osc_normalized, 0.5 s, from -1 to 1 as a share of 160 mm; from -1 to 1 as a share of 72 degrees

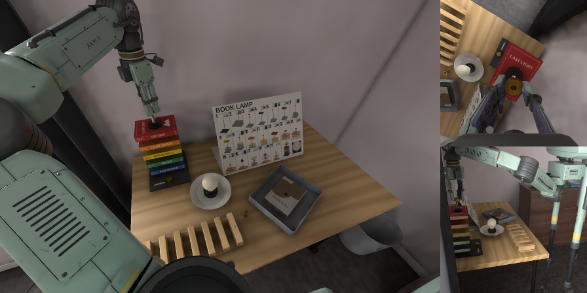R 788 28 320, 0 0 -100, 89 46 0, 31. Base. Head -20 44. Camera 233 -27 622, 68 -24 -70, -33 -94 0

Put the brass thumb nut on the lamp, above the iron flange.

[0.002, -0.001, -0.075, 0.000, 0.000, 0.000, 0.59, 0.000, 0.000, 0.000, 0.000, 0.000]
